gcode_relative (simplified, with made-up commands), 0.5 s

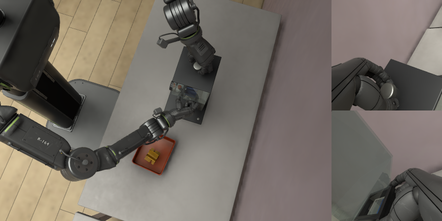R 587 93 184, -1 99 -14, 100 1 -1, 39, tips 11 4 105, 13 73 105, 5 38 52, -8 36 47, -18 35 43. L 586 116 392, -1 0 -100, -91 41 1, 21, tips 13 -21 104, 20 -54 105, 5 -55 105, -9 -36 47, -18 -35 42. Base. Camera 601 -261 1251, -8 24 -97, 95 30 0

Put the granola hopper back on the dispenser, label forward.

T1 G91 G1 X0.6 Y0.5 Z-2.0 A0.0 B0.0 C0.0 S24.4
T1 M100 (thumb) 1.0 0.8 0.1
T2 G91 G1 X0.0 Y0.1 Z-1.7 A0.0 B0.0 C0.0 S5.8
